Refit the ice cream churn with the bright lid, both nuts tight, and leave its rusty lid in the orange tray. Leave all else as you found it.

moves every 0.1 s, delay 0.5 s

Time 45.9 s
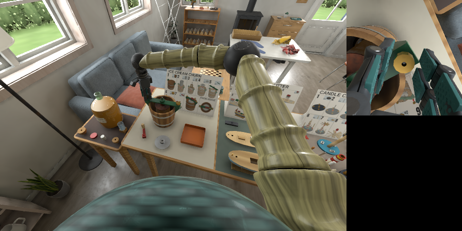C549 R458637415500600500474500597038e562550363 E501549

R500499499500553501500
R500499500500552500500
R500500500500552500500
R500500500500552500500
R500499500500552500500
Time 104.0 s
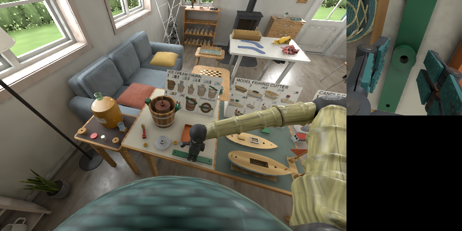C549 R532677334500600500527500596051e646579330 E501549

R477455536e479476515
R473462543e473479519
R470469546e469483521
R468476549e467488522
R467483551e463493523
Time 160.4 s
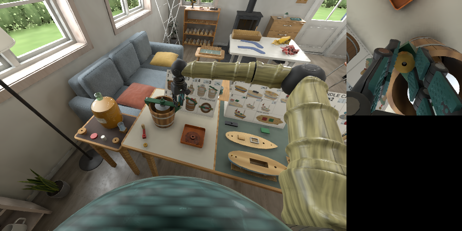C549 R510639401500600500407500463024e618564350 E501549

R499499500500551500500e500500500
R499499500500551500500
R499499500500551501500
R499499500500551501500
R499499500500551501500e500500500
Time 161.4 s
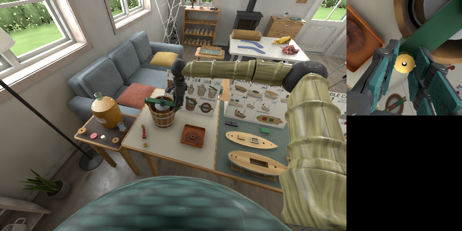C549 R510639401500600500492500600024e617562350 E501549

R499499500500551501500
R499499500500551500500e500499500
R499499500500550500500
R499499500500551501500
R499499500500551500500
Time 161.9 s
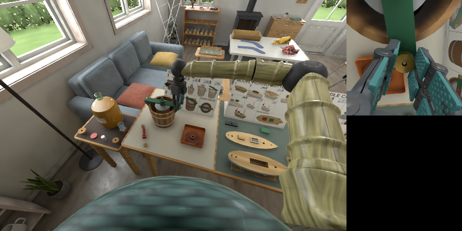C549 R510639401501600500576500565024e617561350 E501549

R499499500500550500500e501497499
R500499500500550500500
R500499500500551500500e500500500
R500499500500551500500
R500499500500550500500
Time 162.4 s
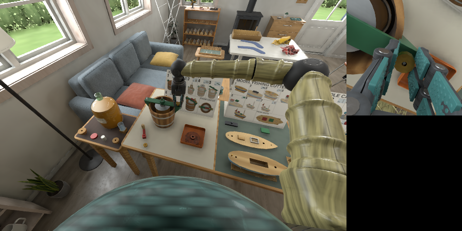C549 R510639401500600500597500475024e616559350 E501549

R499499500500538500500
R499499500500517500500
R499499500501504500500
hold
hold
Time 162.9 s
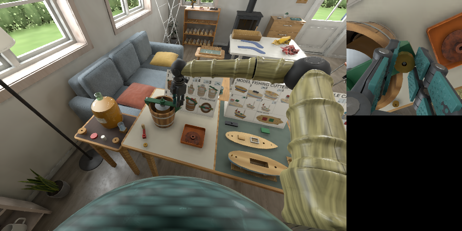C549 R510639401500600500536500407024e616558350 E501549

R500499500500500500514
hold
hold
hold
hold
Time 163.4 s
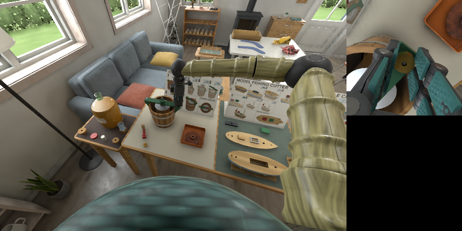C549 R510639401500600500512500401024e616557350 E501549

R499500500501486500500
R499500500501465500500e501505500
R500500499500452500500
R500500499500448500500
R500500500500448500500e501504500
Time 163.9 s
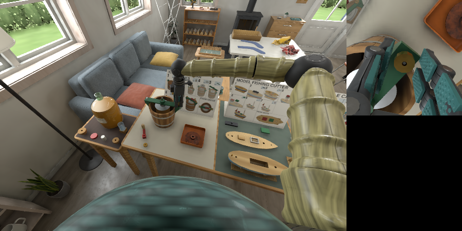C549 R510639401500600500512500401038e616557350 E501549

R500500500500448500500
R500500500500448500500
R500500500500448500500e501505500
R499500500500447500500
R500500500500447500500
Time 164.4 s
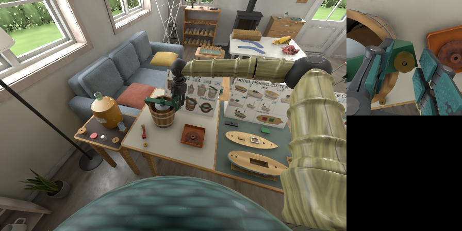C549 R510639401500600500575500434038e616558350 E501549

R500499500501448500500e501504500
R500500499501448500500
R499500499500448500500
R499500500500448500500e500502500
R499500500500448500500
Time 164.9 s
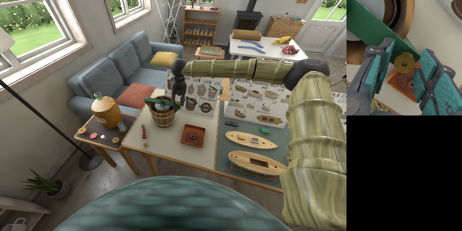C549 R510639401500600500593500536038e617560350 E501549

R500500500500448500500e501505500
R500499500500448500500
R500500500500448499500
R500500500501447499500e500502500
R499500499500447500500
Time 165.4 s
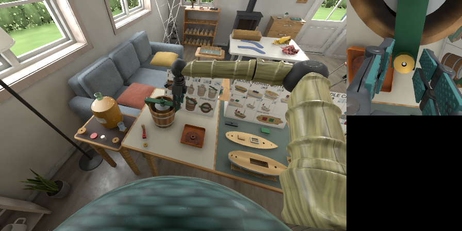C549 R510639401500600500523500597038e617562350 E501549

R500500499500448500500
R500499500500448500500e501504500
R500500500500448500500
R499500500500448500500
R499500500500448500500
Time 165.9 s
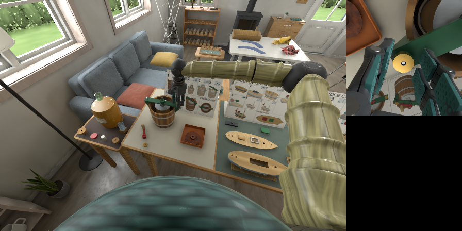C549 R510639401500600500431500573038e617563350 E501549

R499499500500448500500e500502500
R500499500501448500500
R500500500501448500500e500502500
R500500500500461500500
R499500499500482500500
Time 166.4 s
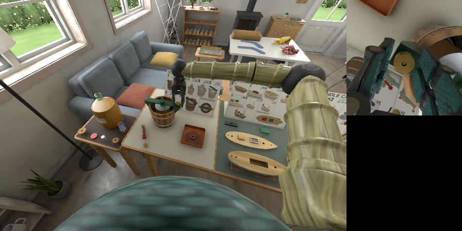C549 R510640401500600500401500483038e617564350 E501549

hold
R500500500
R500500500500501500462
hold
hold
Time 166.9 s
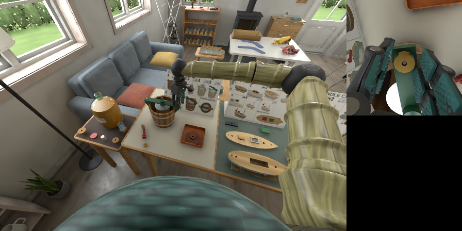C549 R510639401500600500438500421038e618565350 E501549

hold
hold
R499500500500513500500
R499500500500533500500e498500501
R499500500500546500500
